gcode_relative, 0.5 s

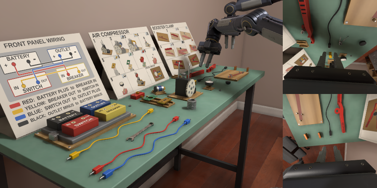R 565 -394 134, -1 -14 -99, 100 -6 0, 25. L 586 -43 81, 3 57 -82, -100 5 0, 25. Base. Camera 81 1311 374, 52 -80 -30, -84 -55 0

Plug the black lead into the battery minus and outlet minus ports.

T2 G91 G1 X3.1 Y26.2 Z-37.5 A0.1 B0.1 C0.4 S20.7
